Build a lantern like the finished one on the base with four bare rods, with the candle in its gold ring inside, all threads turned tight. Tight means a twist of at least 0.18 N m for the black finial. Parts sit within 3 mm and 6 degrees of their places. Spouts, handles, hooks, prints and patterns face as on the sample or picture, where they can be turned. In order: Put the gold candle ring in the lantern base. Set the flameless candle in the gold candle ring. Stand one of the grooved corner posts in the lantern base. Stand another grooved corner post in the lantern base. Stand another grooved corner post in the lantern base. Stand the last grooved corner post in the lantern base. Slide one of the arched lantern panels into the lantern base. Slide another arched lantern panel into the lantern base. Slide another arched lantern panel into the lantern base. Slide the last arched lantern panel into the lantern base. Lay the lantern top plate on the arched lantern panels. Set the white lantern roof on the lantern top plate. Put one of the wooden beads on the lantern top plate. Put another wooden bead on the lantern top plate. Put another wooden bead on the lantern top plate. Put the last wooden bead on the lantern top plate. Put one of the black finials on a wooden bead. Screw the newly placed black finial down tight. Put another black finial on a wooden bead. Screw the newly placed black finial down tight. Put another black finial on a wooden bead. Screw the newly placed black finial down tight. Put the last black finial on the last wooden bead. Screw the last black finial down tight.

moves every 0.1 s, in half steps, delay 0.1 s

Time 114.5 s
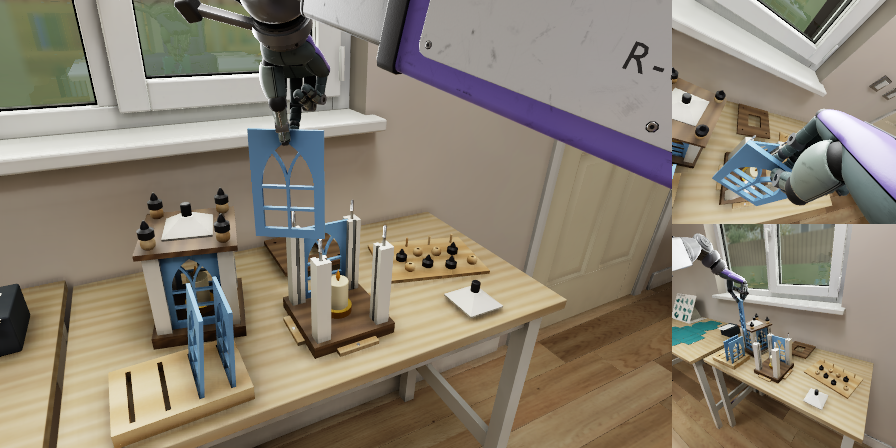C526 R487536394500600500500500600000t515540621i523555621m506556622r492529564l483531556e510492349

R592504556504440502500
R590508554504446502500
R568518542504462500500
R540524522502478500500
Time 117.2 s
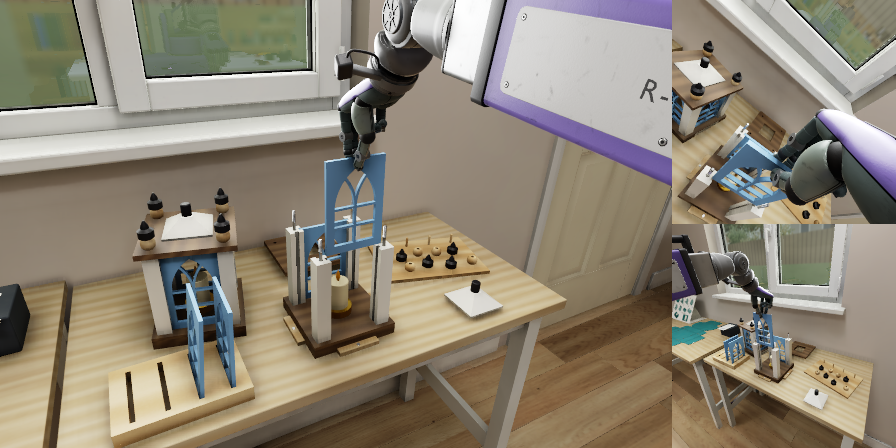C526 R507551407500600501459499591000t515540621i523555621m507556622r493529564l483530560e533504361

hold
R502504498
R502510498
R502512498
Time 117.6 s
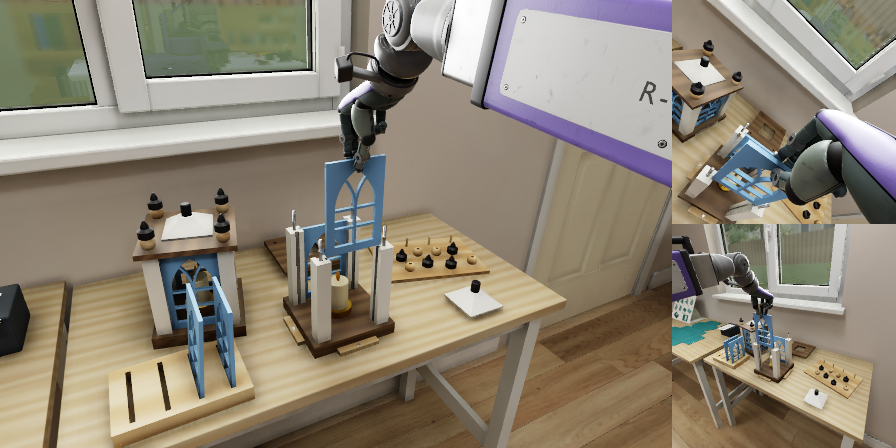C526 R507552407500600501459499591000t515540621i523555621m507556622r493529564l483530560e533505360

R502510500
R502506500
hold
hold
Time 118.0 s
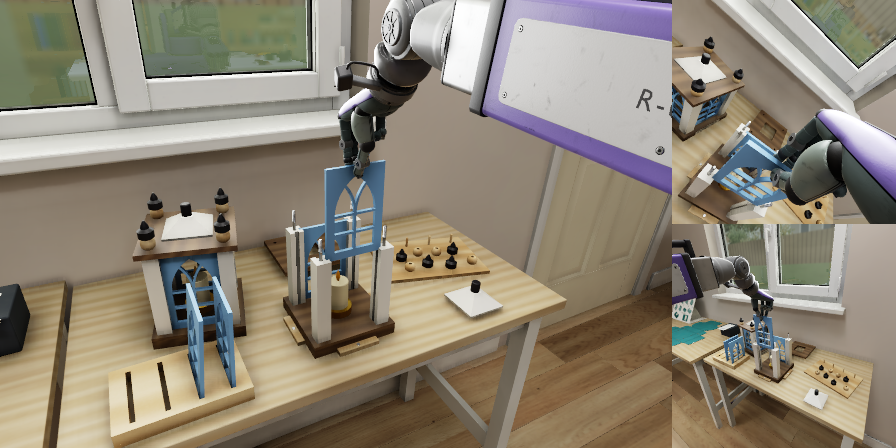C526 R507554407500600501459499591000t515540621i523555621m507556622r493529564l483530560e533506360

hold
R502512498
R502530500500502500500
R502552500
R502570500
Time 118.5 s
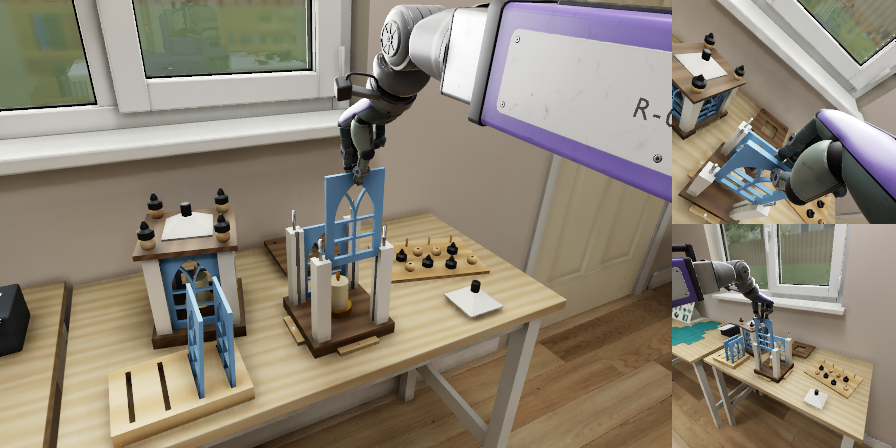C526 R507559407500600501459499591000t515540621i523555621m507556622r493529564l483530560e533511360

R502588498
R502596498
R502596498
R502588500
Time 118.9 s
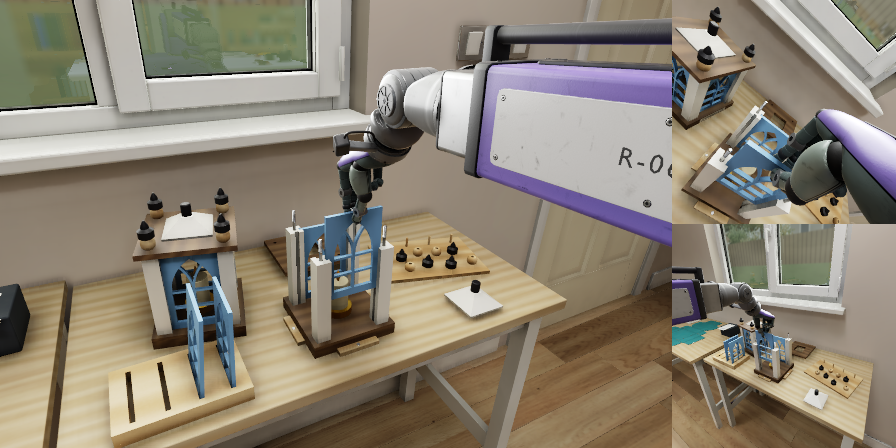C526 R507578407500600501459499591000t515540621i523555621m507556622r493529564l483530560e533526360

R502568500
R502548500
R502530498
R502520498
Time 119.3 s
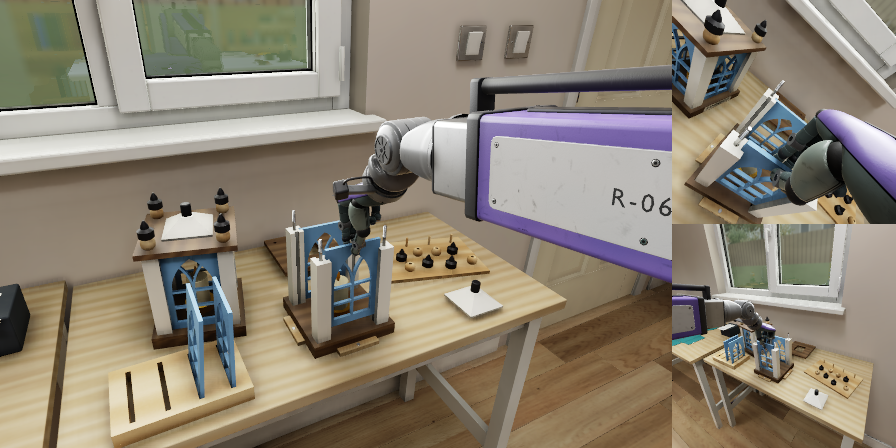C526 R507590407500600501459499591000t515540621i523555621m507556622r493529564l483530560e533535361

R502516498
R502514500
R502508500
hold
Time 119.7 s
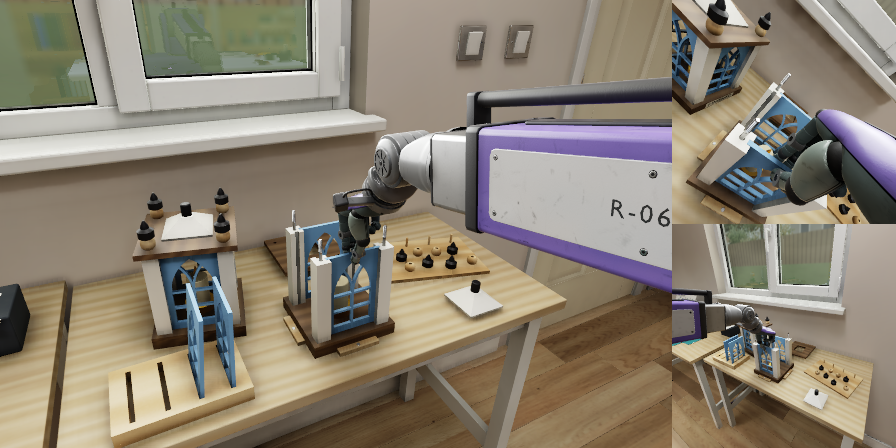C526 R507593407500600501459499591000t515540621i523555621m507556622r493529564l483530560e532537361

hold
Rt501512495i499495498m499494497r500500499l500500501
R502496500t499500500i500499500m500499500r500500501l500500501
Rt500499500i500501500m500501500r499500500l501500500
Rr500500499l501500500
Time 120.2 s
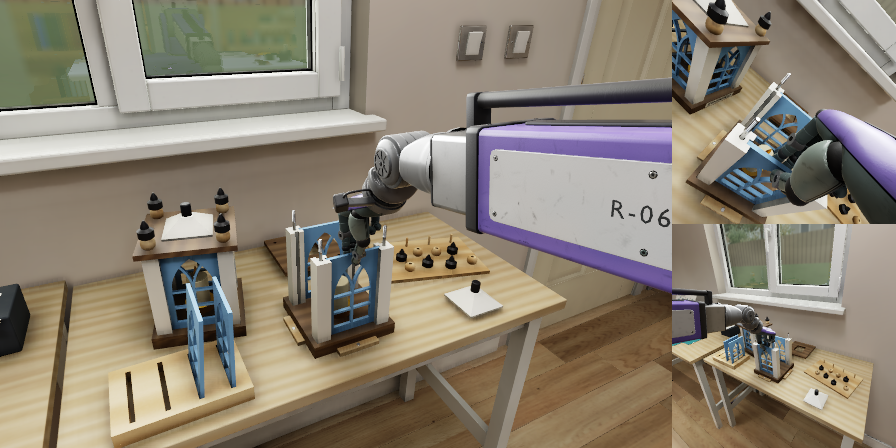C526 R507592407500600501459499591004t515538622i524556621m507557623r493529565l482530561e533537361

Rt500500499i500501500m500501499r500500499
R502496498i500501500m500501499
R502484498t500496500i500505501m500505500r500500501
R500468498t500491500i500508501m500508501r499500505l500501505
R498446498500508502500t500493500i500507501r499499506
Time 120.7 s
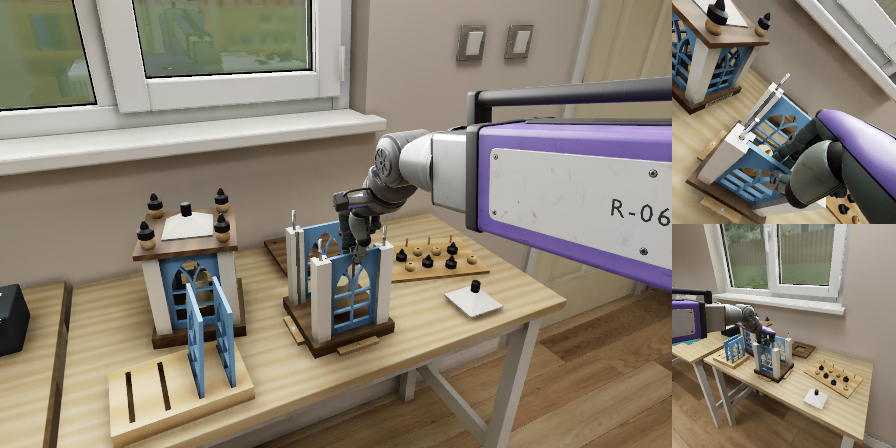C526 R507591407500600501459499591007t515537621i524558622m507559622r493529565l482530560e533536361

R490432494498518500500m500503500r499501508
R464428482498534500500r499502506l501501502
R438436470496548498500r499502505l501501502
R420458462496556500500r499501504l500502505
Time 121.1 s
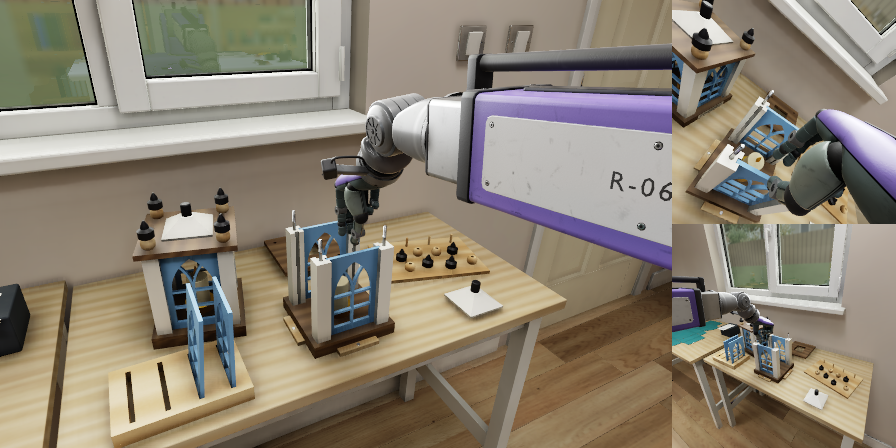C526 R502578405500600500475500597021t515530621i524565623m507565622r492530574l482531565e523524356

R416480460496560500500r500501503l500501502
R418496462496562500500l500501502
R418504462496562500500l500501502
R422510464496562502500
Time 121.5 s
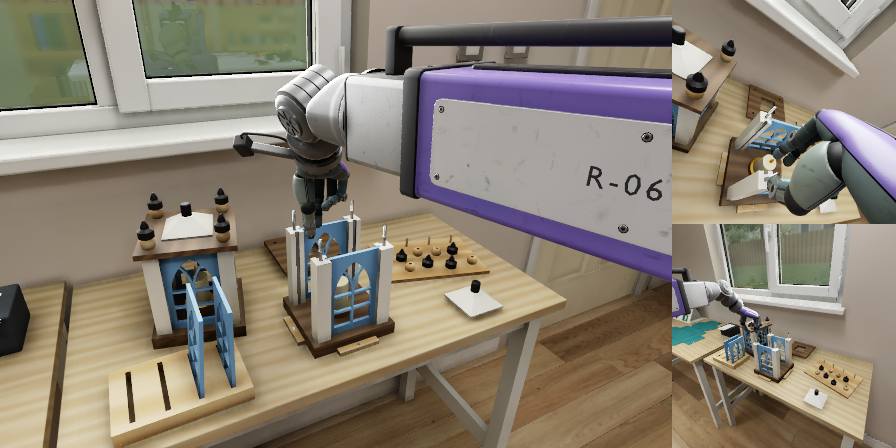C526 R486574397500600497516503599021t514530621i524565623m507565622r491531578l482532569e499522351

R424514464496562502500
R426518464494562502500
R424522462494562502500
R422526462496560504500
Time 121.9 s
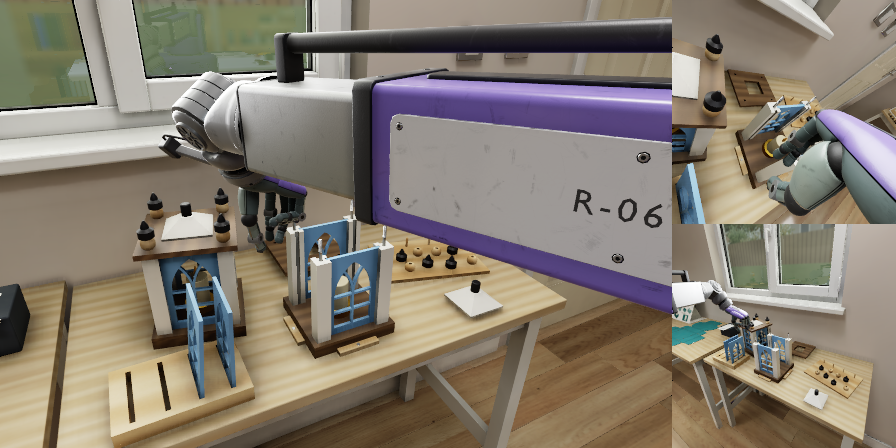C526 R470578390497600495555506583021t514530621i524565623m507565622r491532578l482533570e476525351

R420532460496560504500
R422536462496556504500
R426540464496550504500
R446538474498536502500
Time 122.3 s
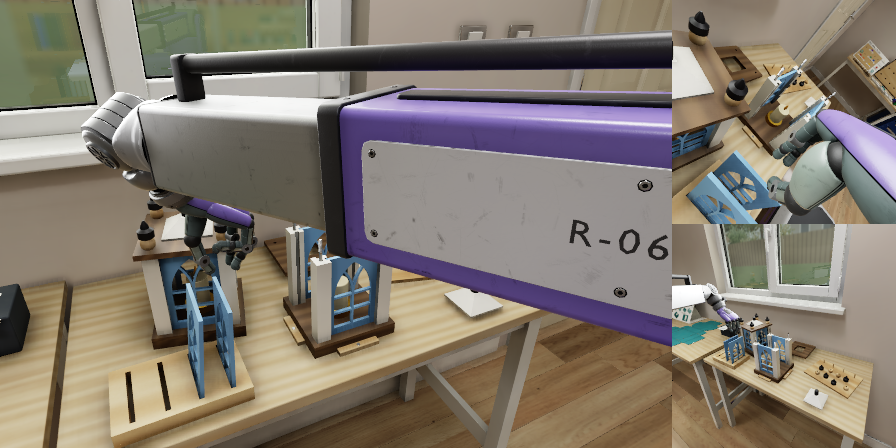C526 R456583383493600496580508559021t514530621i524565623m507565622r491532578l482533570e460529351

R468532482498524502500
R488518492
R498506498498504502500
hold
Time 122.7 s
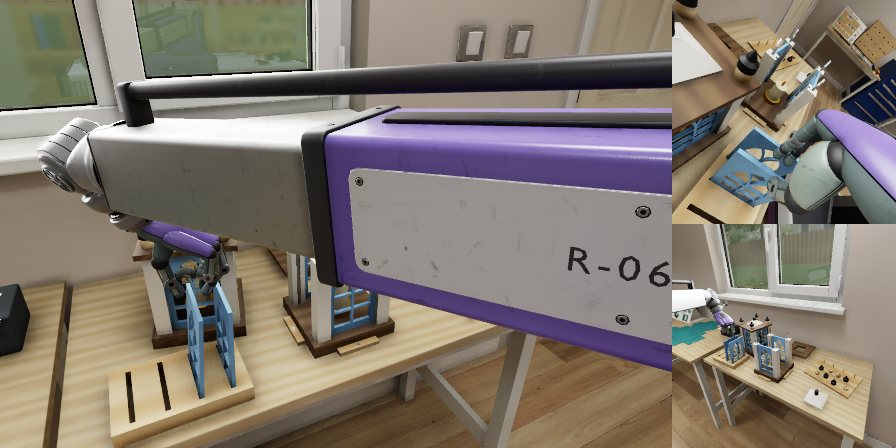C526 R448590379491600496590509542021t514530621i524565623m507565622r491532578l482533570e450534352

R502498500
hold
R502504500
R502518500500498500500
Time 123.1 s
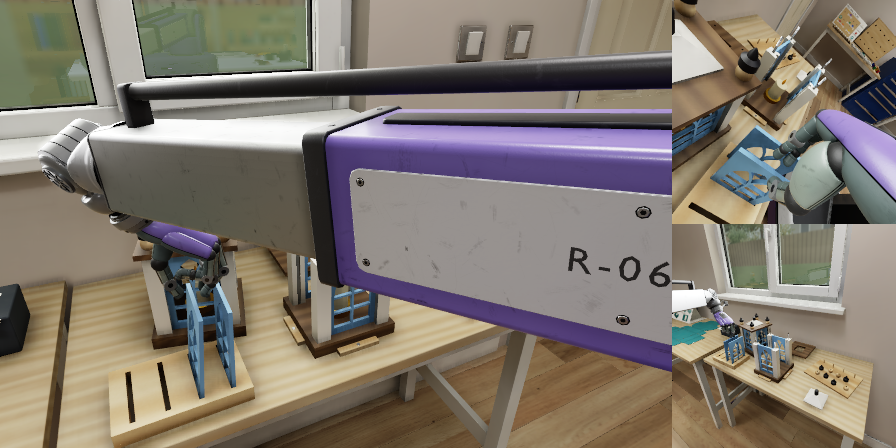C526 R448590379491600496590510542021t514530621i524565623m507565622r491532578l482533570e450534352

R502528500500496502500
R500532498
R500524498
R502512500500498500500
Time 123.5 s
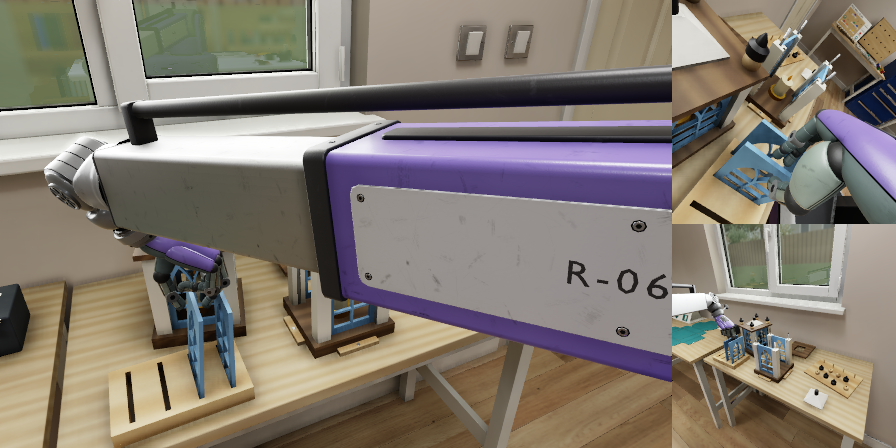C526 R447596379490599496589511544021t514530621i524565623m507565622r491532578l482533570e450539352

R504502500
hold
hold
Ri500496499m500499500
Rt501504501i500493499m500496501
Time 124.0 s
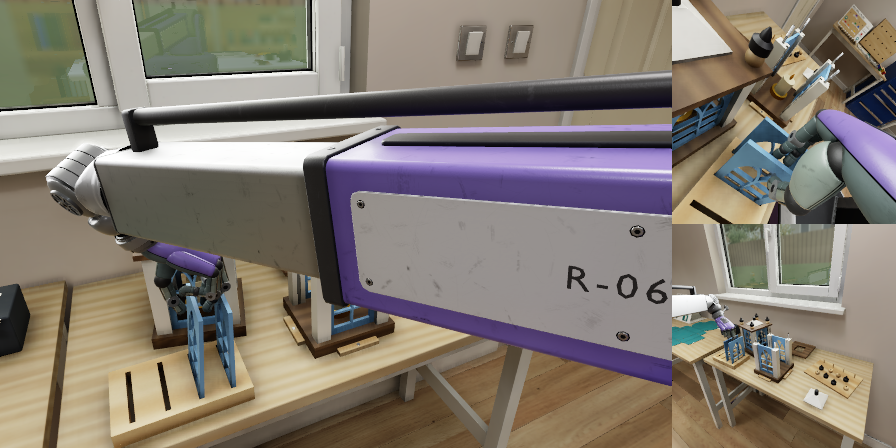C526 R448597379491599495589510545021t514530621i524565623m507565622r491532578l482533570e450540352

hold
Rt500504500m500495500
Rt500505500i500497500m500494500
Rt500505500i500496499m500494500
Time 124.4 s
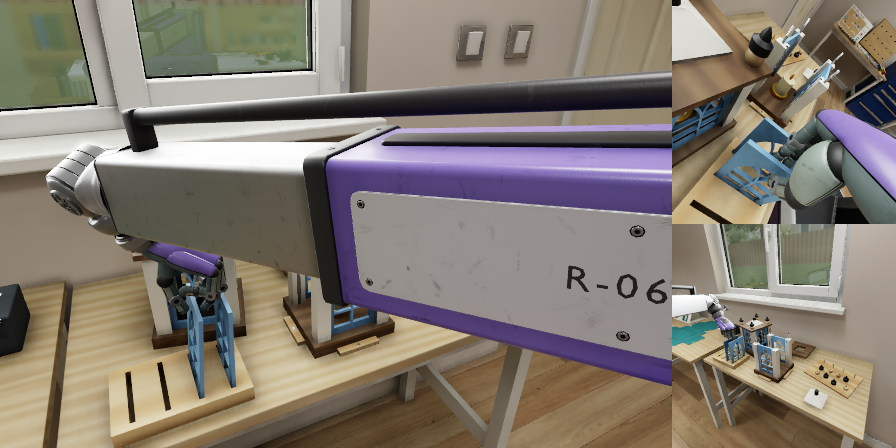C526 R448597379491599495589510545009t515534622i524558622m507559623r491532578l482533570e450540352

Rt500504500i500495499m500495500
Rt500505500i500496499m500494500
Rt500505498i499499500m499497499
Rt502515493i498495498m499494496r500499496l501499498
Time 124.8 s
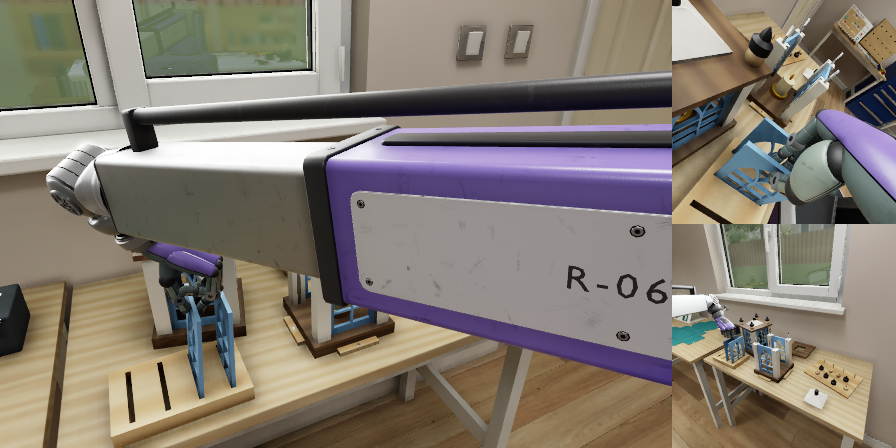C526 R448597379491599495589510545003t515537623i524555621m507555624r491532578l482533570e450540352

Rt503524488i498490497m499489493l501499496
Rt503525488i498488496m499487493r500499496l502499496
Rr500499496l502499496
Rr500499496l501500496
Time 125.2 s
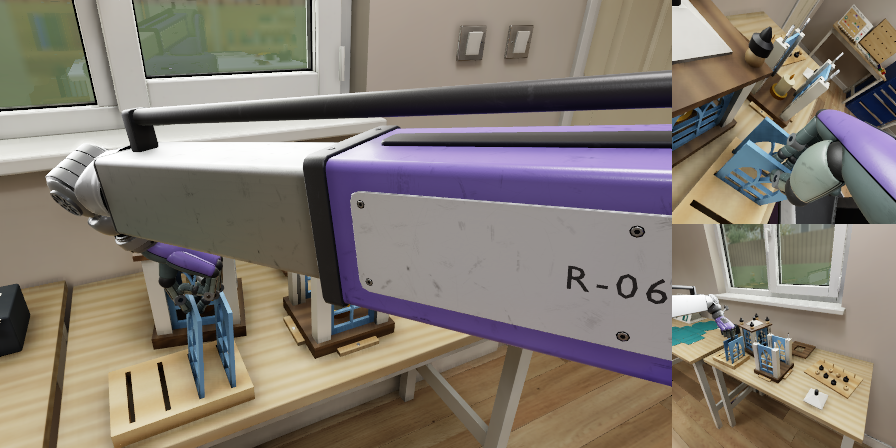C526 R448597379491599495589510545000t515539622i524554621m507554623r492530574l483531565e450540352

Rr500499496l501499496
Rr500499496l501499496
Rr500499496l501500496
Rr500499496l500500497
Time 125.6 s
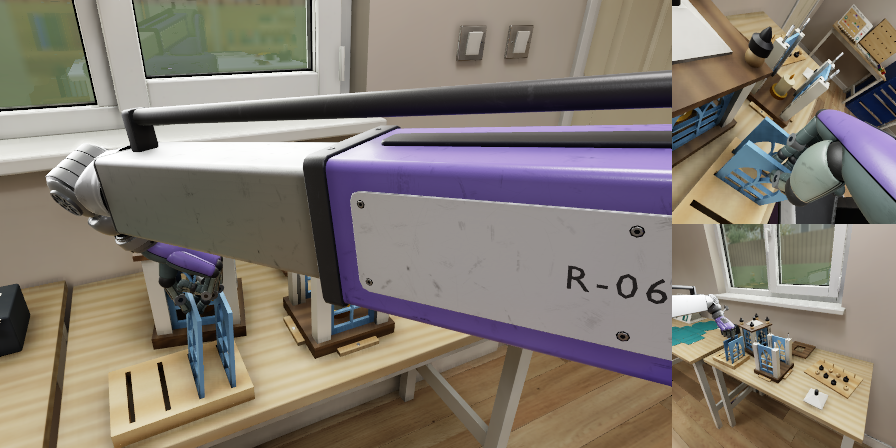C526 R448597379491599495589510544000t515538622i524554621m506554623r492529569l484530560e450540352

R502490500r500499496
R504474500r500500496l500500499
R504452500
R504432500
